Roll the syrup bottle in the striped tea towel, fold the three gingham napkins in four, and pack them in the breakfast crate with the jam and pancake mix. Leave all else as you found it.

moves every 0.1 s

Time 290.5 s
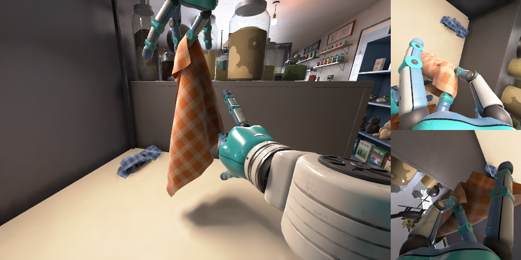C517 R518525324477507597403500477000t500494625i586500617m500502626r414500617e600523251 L497485333471580553434443550000t500505625i575500622m500497627r417500619e439433305 E517517

hold
hold
Rr501500501
Rr502500501
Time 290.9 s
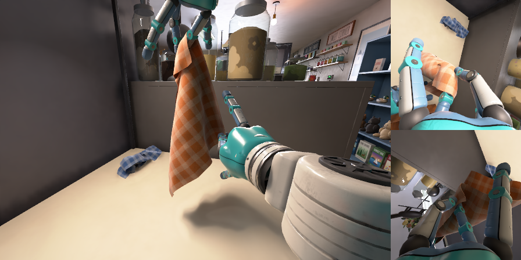C517 R518525324477507597403500477000t500494625i585500618m500502626r415500617e600524251 L497485333471580553434443550000t500505625i575500622m500497627r417500619e439433305 E517517

hold
Rr501500500
Rr502500501
Rr503500502
Rr504500502
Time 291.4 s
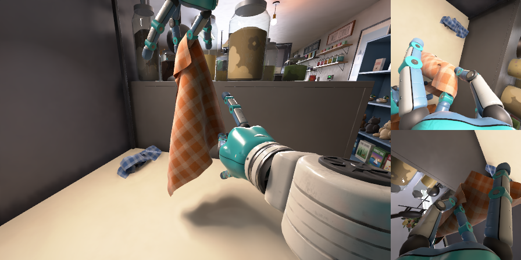C517 R518525324477507597403500477000t500494625i585500618m500502626r418500619e600524251 L497485333471580553434443550000t500505625i575500622m500497627r417500619e439433305 E517517

hold
Rr501500500
Rr502500501
Rr503500501
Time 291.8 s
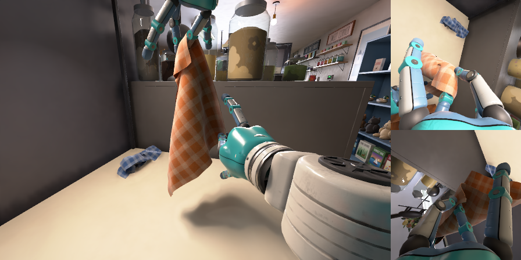C517 R518525324477507597403500477000t500494625i585500618m500502626r422500621e600524251 L497485333471580553434443550000t500505625i575500622m500497627r417500619e440433305 E517517

hold
hold
hold
R505495497497498495500 L498499499500504500500
R510491496494497491500e517477508 L495499499500508500500
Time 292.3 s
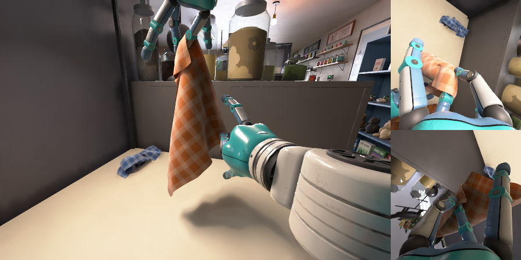C517 R519524324476511596403504475000t500494625i585500618m500502626r424500622e601522252 L497485334473580554436443552000t500505625i575500622m500497627r417500619e439433305 E517517

R511488496494496490500e519472509 L494500499499510500500
R510488496493496491500 L494500500499510500500
R511488496493496491500 L496500500499509500500
R511487496493496490500 L496500499499509500500
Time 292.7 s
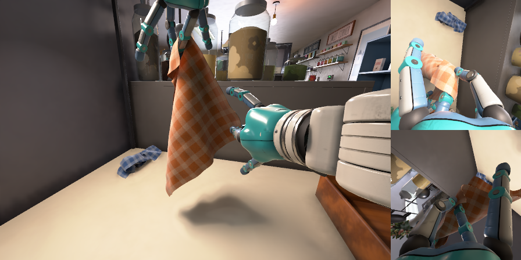C517 R524520322473524593406514469000t500494625i585500618m500502626r424500622e608510255 L495485334481581556444444562000t500505625i575500622m500497627r417500619e433434306 E517517

R510487496493496490500 L496501498499510500500e487499498
R510487497493496490500 L496501499500510500500
R510487496493496490500 L496501499500509500500
R509486496493496491500 L497501498499509500500
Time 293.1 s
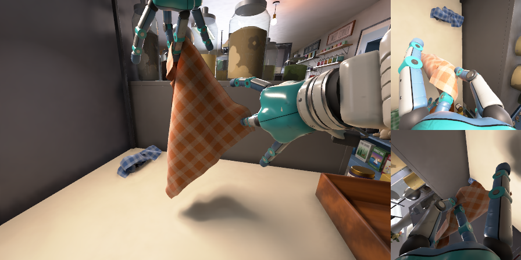C517 R528515321472537588411524461000t500494625i585500618m500502626r424500622e614497257 L494486334489581557454445570000t500505625i575500622m500497627r417500619e427434305 E517517

R509486497493496491500 L498501498499510500500
R509486497493496490500 L499501498499510500500
R509485497493497488500 L499501498500509501500
R508484497492498486500 L499501498500509501500
